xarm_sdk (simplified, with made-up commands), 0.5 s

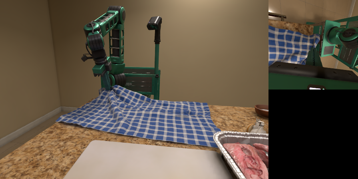R 571 -8 986, -42 3 -91, -90 7 42, 2. Camera 1426 323 1207, -95 -20 -25, -20 98 0
arm.set_servo_cartesian([570.5, -7.8, 986.3, 155.0, -0.1, -94.3])
arm.set_gripper_position(16)

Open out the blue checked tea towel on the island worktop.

arm.set_servo_cartesian([540.2, -9.4, 976.6, 153.3, 0.2, -94.4])
arm.set_gripper_position(10)
